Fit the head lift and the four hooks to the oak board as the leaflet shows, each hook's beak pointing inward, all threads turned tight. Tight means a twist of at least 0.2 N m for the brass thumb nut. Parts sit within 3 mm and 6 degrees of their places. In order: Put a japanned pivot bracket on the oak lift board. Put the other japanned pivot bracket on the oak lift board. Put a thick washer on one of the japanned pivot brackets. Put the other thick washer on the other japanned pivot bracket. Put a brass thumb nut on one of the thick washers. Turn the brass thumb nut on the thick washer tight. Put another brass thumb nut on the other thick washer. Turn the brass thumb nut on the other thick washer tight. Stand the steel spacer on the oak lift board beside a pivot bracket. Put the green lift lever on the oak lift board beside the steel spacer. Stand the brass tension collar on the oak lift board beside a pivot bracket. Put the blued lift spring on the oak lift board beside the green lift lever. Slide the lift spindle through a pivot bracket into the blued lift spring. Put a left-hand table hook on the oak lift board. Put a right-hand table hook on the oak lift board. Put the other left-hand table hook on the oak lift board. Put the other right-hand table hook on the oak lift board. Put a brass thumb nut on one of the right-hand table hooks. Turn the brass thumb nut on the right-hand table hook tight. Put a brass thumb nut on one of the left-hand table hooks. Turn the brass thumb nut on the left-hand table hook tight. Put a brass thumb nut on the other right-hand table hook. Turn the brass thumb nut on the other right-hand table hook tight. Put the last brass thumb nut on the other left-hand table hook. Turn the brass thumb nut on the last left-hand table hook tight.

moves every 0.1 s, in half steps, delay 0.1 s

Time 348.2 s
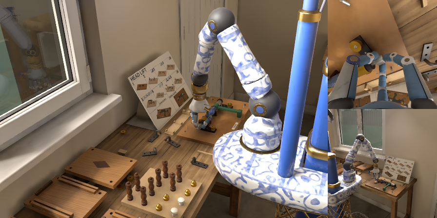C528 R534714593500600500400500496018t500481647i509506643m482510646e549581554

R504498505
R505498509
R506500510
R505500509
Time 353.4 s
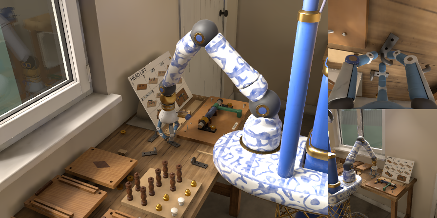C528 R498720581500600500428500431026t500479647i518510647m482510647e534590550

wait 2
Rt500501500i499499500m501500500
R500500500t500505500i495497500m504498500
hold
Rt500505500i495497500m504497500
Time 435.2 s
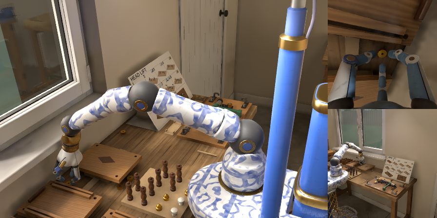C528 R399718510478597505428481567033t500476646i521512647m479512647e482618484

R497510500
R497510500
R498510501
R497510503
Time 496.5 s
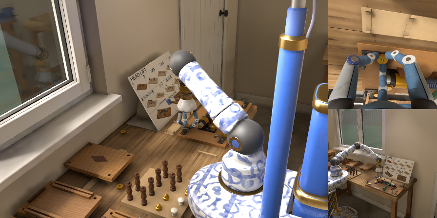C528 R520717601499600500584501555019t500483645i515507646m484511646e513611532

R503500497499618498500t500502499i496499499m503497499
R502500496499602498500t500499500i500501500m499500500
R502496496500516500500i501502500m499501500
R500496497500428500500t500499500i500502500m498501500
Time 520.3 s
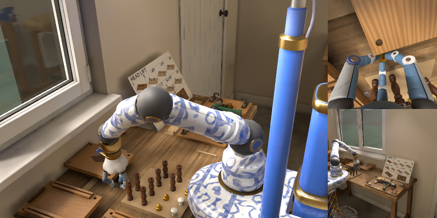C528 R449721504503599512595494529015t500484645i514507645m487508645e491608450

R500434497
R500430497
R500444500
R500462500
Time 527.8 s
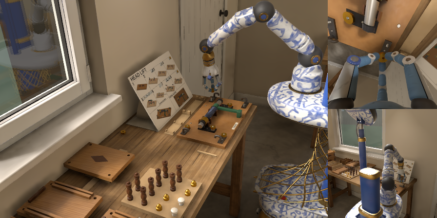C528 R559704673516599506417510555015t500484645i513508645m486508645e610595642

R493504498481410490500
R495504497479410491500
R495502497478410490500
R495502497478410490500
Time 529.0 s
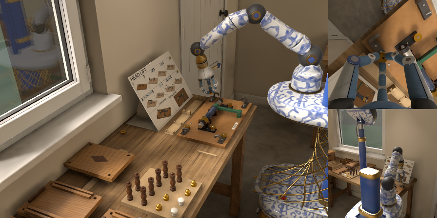C528 R556706671529596501498502400015t500484645i513508645m486508645e606602661

R496514498482446497500
R499516498489468499500
R499514498494486500500
R501508502
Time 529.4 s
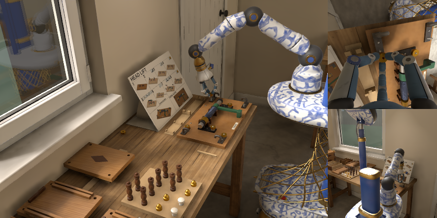C528 R555709670531595500539488409015t500484645i513508645m486508645e605606665

hold
R500500500500500500500
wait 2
R501500502
R504502502500500497500
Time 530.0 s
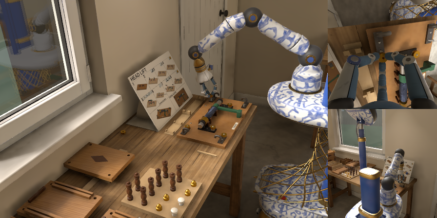C528 R555711670531595500540487409015t500484645i513508645m486508645e604607666

R505504503499500493500
R504508505498500491500
R504510505
R503510503500500497500
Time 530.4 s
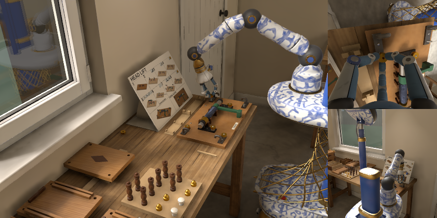C528 R556712671535594499540484410015t500484645i513508645m486508645e603609666

R501510502
R500510500
R500510500
R500510500
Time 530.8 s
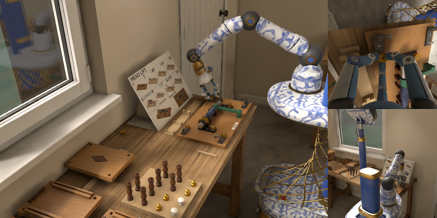C528 R556714671537593500540484410015t500484645i513508645m486508645e602611666

R500510500
R500510500
R500510500
R500498500
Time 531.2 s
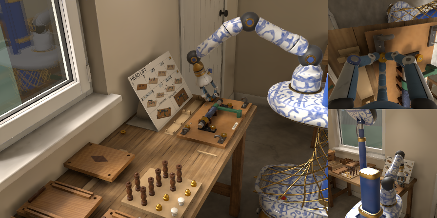C528 R556716671537593500540484410015t500484645i513508645m486508645e601612667

hold
hold
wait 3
Rt500506498i490495495m508495496
Rt500501499i498499499m502499499
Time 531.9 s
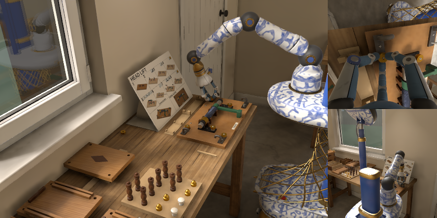C528 R556716671536593500540484410016t500484645i513508645m486508645e601612667

Rt500499500i501500500m499500500
R500498500t500499500i502501500m499501500
Rt500498500m498501500
Rt500498500i503502500m498501500
hold
Rt500498500i503502500m497501500
R502500499500500506500t500497501i503502501m497502501
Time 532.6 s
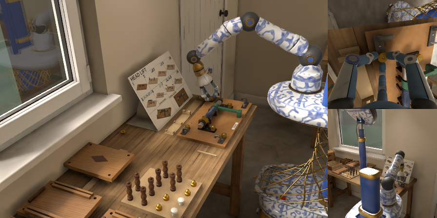C528 R556716671537593500540484410022t500481645i516509645m483510646e601612667

R504498499499500524500t500497501
R510498499501500541500i502501501m498501501
R512498498500500550500
R509498498501500544500t500499500
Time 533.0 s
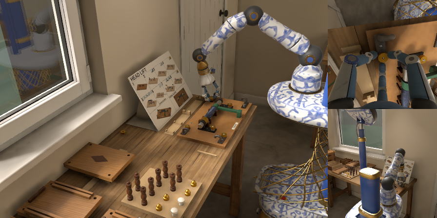C528 R556716671525597500541489410028t500478646i519511646m481511646e607603667

R504496499499500524500
R502498499
hold
hold
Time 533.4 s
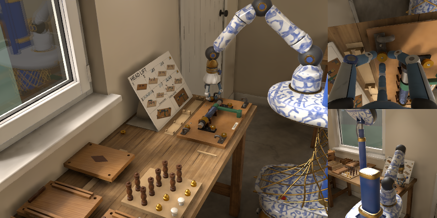C528 R557716671500600499543499410030t500477646i520511646m480511647e615595668

R500504503
R501508504t500502500i499499500m503499500
Rt500504500i497498500m504498500
Rt500504500m505498500
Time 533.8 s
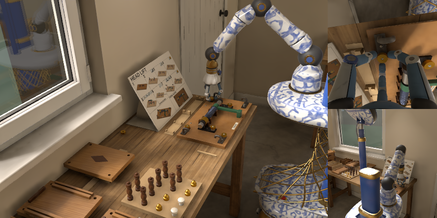C528 R557717671500600499543499410029t500477646i520511646m480511647e614595668

R500500500t500504500i497498500m503498500
Rt500501500i499499500m503498499
Rt500504498i495497497m507496496
Rt500507496i491495495m511494494
hold
R500500500501508502500
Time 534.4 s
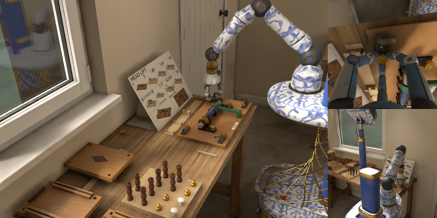C528 R557717671500600499543499410020t500482646i516509645m485509646e614596668

R500498500500550500500
R500498500500594500500
R500500500500612500500i491496496m510494495
R502498499500614500500t500508497i489495495m511493494
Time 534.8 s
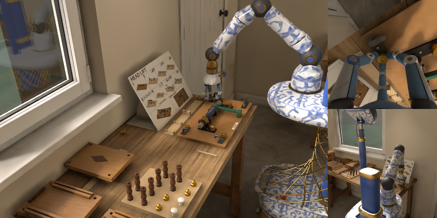C528 R557717671500600500507500400020t500482645i516509645m485509646e613595665

R502498499500616500500t500509496i488494494m512492493
R502498499500616500500t500510496i487494494m513492493e491500458
R502498499497616500500
R499498498497616500500
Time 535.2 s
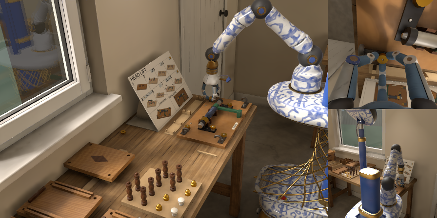C528 R558717672500600500420500440020t500482645i516509645m485508646e612595657

R499498498500616500500
R500498497500616500500t500507497i491495496m510494495
R500500497499616498500t500503499i497499499m503498499e489508457
R500500497499608498500t500499500i501500500m500501500
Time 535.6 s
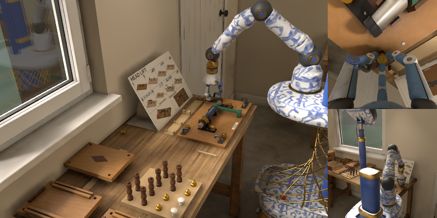C528 R558717672500600499403500525020t500482646i516509646m484508646e610596649

R499498498500566500500i501501500m499501500
R500500500500522500500t500498500i502501500m499500500
Rm500499499
R500500500500500500500
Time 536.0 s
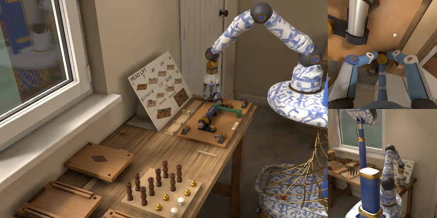C528 R557717671500600499421500561025t500479646i518510646m482510647e608597644

hold
R500498500500492500500t500501499
R503496500500450500500
R501494502501406502500
R500494503501388502500m501500499
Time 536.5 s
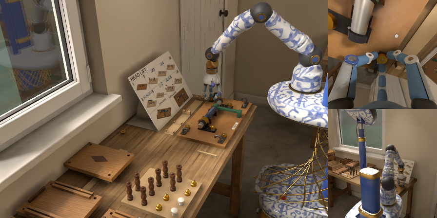C528 R558717671500600499412500548025t500480645i518510646m481510646e609596645

R500498500502384499500
R500498500500384500500
R498498501500384500500
R501500502500384500500
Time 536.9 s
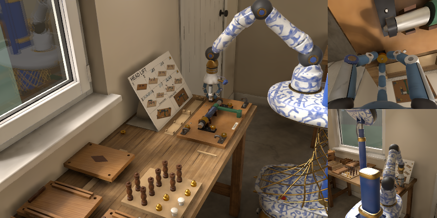C528 R558716671500600500407500463025t500480645i518510646m482510645e611594654

R500504500500384500500m500501501e507502530
R500504500501384502500
R500504500501384502500t500500501i499500501m500500501
R501502502500384500500t500502502i497499501m503498501
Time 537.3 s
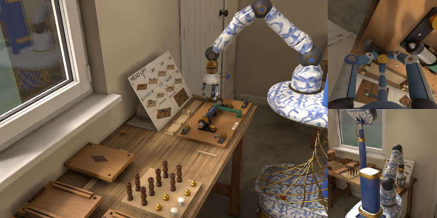C528 R557717672500600500460500408025t500480645i518510646m482510646e613595661

R500500500500402500500t500502501m503498500
R500498500500484500500t500501500i497498499m503498499
R500500500500570500500t500505497i492495496m508496496
R500500500500610500500t500509495i487492492m513493492
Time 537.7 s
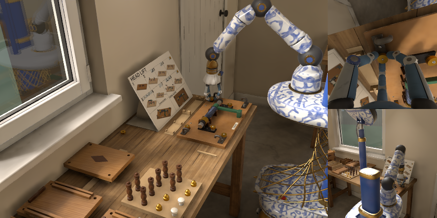C528 R558717671500600500526500404023t500481647i517510647m483509647e614595667

R500498500500616500500t500511495i485493492m514491492
R500498500500618500500m513492493e489498457
R500498500500616500500m512492493
R500498500498616501500
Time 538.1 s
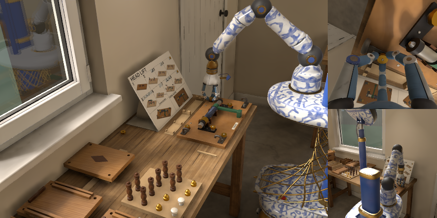C528 R558717672500600500444500417020t500482646i516508646m485509646e612595659

R500498500498616501500
R499498498499616498500
R499498498499616498500t500507497i489496495m509494495
R500498500500616500500t500503499i496499499m503498499e492506457
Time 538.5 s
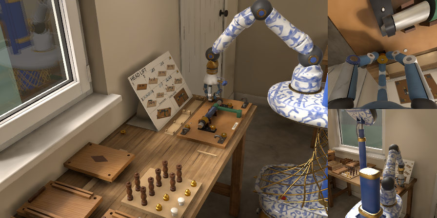C528 R558717672500600500400500491020t500482646i516508646m485508646e610595651

R500498500500600500500t500500499i501500500m500501500
R500496500500518500500t500499500i501501500m499501500
R500494500500430500500t500499500i502501500m499501500
R501494502500390500500t500499500i502501500
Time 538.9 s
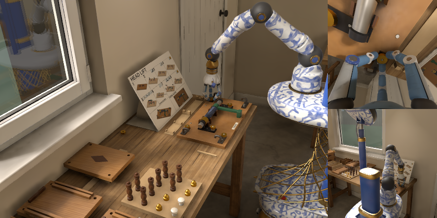C528 R558717672500600500412500547023t500480646i517509646m483509646e609596645

R500498500500384500500m500501499
R500500500501384502500
R500498500501384502500i501501500m499501500
R500500500500382500500e506498532
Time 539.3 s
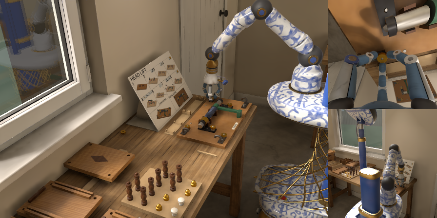C528 R557716672500600500403500474025t500479646i519510646m483510646e611595654

R498502501500384500500t500499500m498501500
R500504500500384500500m498501500
R501504502500384500500t500502500i497499500m501499500
R501502502501384502500t500504501i496498500m503498501
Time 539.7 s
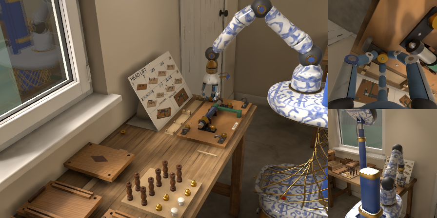C528 R557717671500600499470499404028t500478646i520510646m481511646e613595661

R500500500501400502500i496498500
R500498500500482500500t500501500i499500500m501499500
R500500500500572500500t500504498i494497497m505497497
R499500498500610500500t500507496i489494494m510495495
